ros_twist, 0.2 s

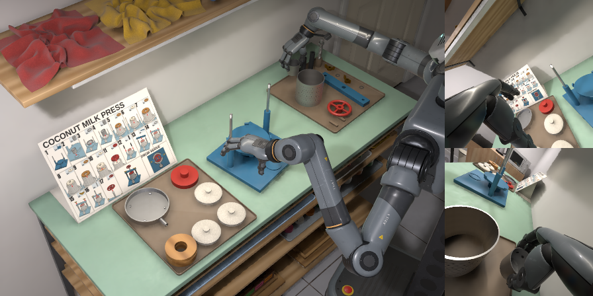R 701 -329 881, 0 0 -100, 50 87 0, 45, tips 17 15 123, 26 76 125, 6 75 125, -14 42 57. L 489 398 1068, 35 0 -94, -94 1 -35, 96, tips 17 13 122, 29 -106 123, 6 -107 125, -18 -107 121. Base. Camera -81 1382 2236, 39 -59 -70, -83 -55 0

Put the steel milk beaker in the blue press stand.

right_twist: {linear: {x: -0.019, y: 0.030, z: 0.221}, angular: {x: 0.00, y: 0.00, z: 0.00}}
right_gripper: {position: 0.030}
right_thumb: {thumb_x: 0.000, thumb_y: 0.000, thumb_z: 0.000}
right_index: {index_x: 0.000, index_y: 0.000, index_z: 0.000}
right_middle: {middle_x: 0.000, middle_y: 0.000, middle_z: 0.000}
right_ring: {ring_x: 0.000, ring_y: 0.000, ring_z: 0.000}
left_twist: {linear: {x: 0.000, y: 0.000, z: 0.000}, angular: {x: 0.00, y: 0.00, z: 0.00}}
left_gripper: {position: 0.096}
left_thumb: {thumb_x: 0.000, thumb_y: 0.000, thumb_z: 0.000}
left_index: {index_x: 0.000, index_y: 0.000, index_z: 0.000}
left_middle: {middle_x: 0.000, middle_y: 0.000, middle_z: 0.000}
left_ring: {ring_x: 0.000, ring_y: 0.000, ring_z: 0.000}
cmd_vel: {linear: {x: 0.000, y: 0.000}, angular: {z: 0.00}}
